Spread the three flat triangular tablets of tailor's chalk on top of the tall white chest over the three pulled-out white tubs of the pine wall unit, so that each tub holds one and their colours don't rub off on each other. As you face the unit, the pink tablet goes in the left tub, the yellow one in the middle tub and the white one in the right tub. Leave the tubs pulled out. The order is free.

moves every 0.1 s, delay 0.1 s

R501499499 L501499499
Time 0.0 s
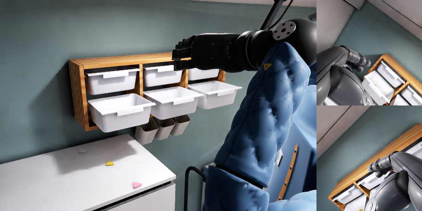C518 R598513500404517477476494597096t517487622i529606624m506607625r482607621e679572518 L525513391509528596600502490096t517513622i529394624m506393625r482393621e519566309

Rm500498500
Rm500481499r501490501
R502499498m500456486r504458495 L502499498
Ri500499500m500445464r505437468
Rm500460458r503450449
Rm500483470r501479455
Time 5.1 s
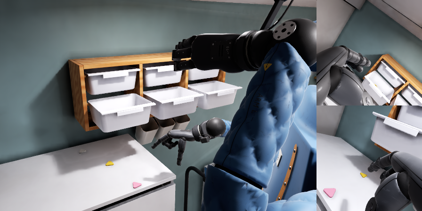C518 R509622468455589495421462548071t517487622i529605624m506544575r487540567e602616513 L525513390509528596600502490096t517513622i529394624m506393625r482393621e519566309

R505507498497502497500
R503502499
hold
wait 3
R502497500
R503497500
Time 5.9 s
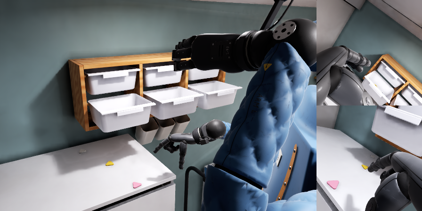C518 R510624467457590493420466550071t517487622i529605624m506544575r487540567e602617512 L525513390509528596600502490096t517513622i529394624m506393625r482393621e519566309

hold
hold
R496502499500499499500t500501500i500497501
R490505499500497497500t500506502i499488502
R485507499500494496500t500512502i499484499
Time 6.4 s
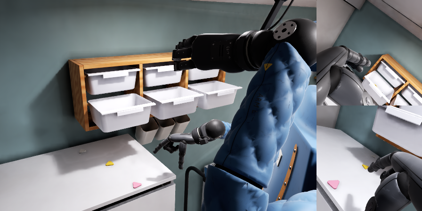C518 R508625467459591492419467548067t517489622i528600625m506544575r487540567e601616512 L525513390509528596600502490096t517513622i529394624m506393625r482393621e519566309

R481510499499492495500t500514501i499487496
R478512498499490494500t500510499i499490490
R477513497499488493500t500508494i499489486
R478514497500488493500t500511486i500496493
R479513498500488493500t500511485i500496494
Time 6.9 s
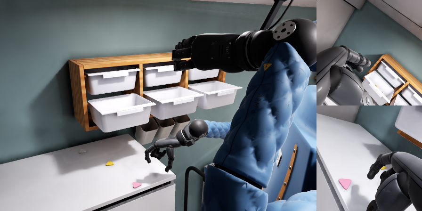C518 R497632466471595485408478533039t517506621i527579612m506544575r487540567e595614511 L525513390508528596600502491096t517513622i529394624m506393625r482393621e519566309

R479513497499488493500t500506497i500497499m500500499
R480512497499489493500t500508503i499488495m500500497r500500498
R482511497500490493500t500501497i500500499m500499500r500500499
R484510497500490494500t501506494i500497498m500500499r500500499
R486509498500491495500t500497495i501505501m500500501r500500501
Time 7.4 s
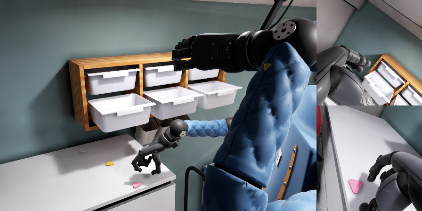C518 R485640464490597480401492511024t518518609i526574608m506543574r487540566e583608508 L525513390508528596600502491096t517513622i529394624m506393625r482393621e519566309

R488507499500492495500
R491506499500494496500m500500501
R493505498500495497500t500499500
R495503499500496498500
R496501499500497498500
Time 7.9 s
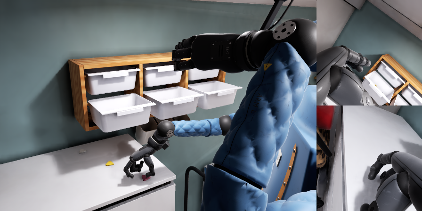C518 R480644463500598479400500499028t517516608i527576609m506544575r487540566e577606504 L525513390508528596600502491096t517513622i529394624m506393625r482393621e519566309

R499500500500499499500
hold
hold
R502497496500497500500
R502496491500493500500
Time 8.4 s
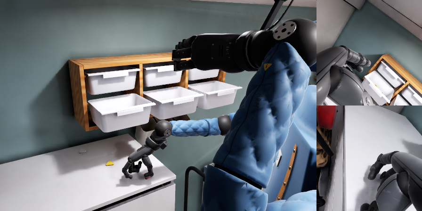C518 R480644462502598479400501496028t517516608i527577609m506544575r487540566e576605503 L525513390509528596600502490096t517513622i529394624m506393625r482393621e519566309

R502494486501489501500
R502493482501486501500
R503494479500484500500
R503497478500483500500
R503499479500484500500
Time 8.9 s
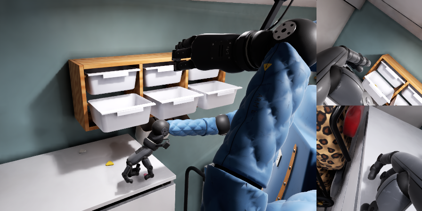C518 R480642452506598481405500470028t517516608i527577609m506544575r487540566e571603500 L525513390509528596600502491096t517513622i529394624m506393625r482393621e519566309

R503502481499486500500
R504503483499488500500
R503503487499490500500
R503502490499493500500
R502501493500495500500
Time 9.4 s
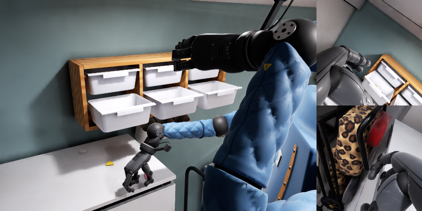C518 R481644444510598482413500451028t517516608i527577609m506544575r487540566e568603496 L525513390509528596600502490096t517513622i529394624m506393625r482393621e519566309

hold
R502498499500499500500
hold
hold
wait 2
R505500491500501500500
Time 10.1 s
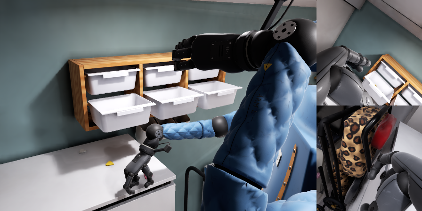C518 R482645443511598482415500448028t517516608i527577609m506544575r487540566e567603494 L525513390509528596600502490096t517513622i529394624m506393625r482393621e519566309

R508502481
R509505477500501500500
R508507480500502499500e499503494
R506508488
R503506497
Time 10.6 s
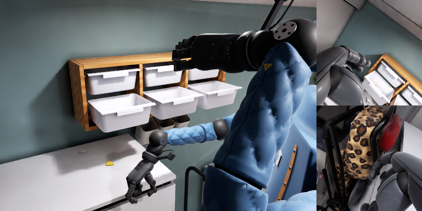C518 R485648434511598482413501450028t517516608i527577609m506544575r487540566e568605492 L525513390509528596600502490096t517513622i529394624m506393625r482393621e519566309

R502504501
hold
hold
hold
R501500500
R501502500
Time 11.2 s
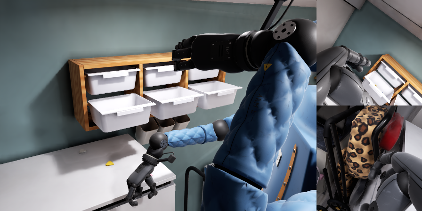C518 R485650434512598482413501450028t517516608i527577609m506544575r487540567e568606492 L525513390509528596600502490096t517513622i529394624m506393625r482393621e519566309

R502504500
R502505500
R502505500
R502504500
R502504501
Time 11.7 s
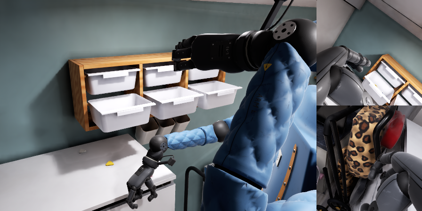C518 R485653434512598482413501450028t517516608i527577609m506544575r487540566e568607491 L525513390509528596600502490096t517513622i529394624m506393625r482393621e519566309

R501504501
R501504500
R502504500
R502503500
hold
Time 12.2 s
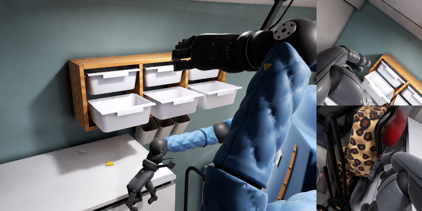C518 R485656434512598482413501450028t517516608i527577609m506544575r487540566e569608490 L525513390509528596600502490096t517513622i529394624m506393625r482393621e519566309

hold
hold
R504491505500502501500
R507483510500505502500
R509477520499508503500
R510474529499511503500
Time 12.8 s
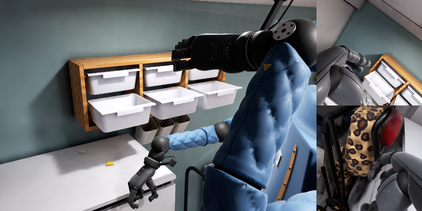C518 R486651437509598482411499455028t517516608i527577609m506544575r487540567e572608496 L525513390509528596600502490096t517513622i529394624m506393625r482393621e519566309

R509477538498513502500
R508482543498513500500
R506489547499513499500
R504495547500512499500
R503501542501511499500
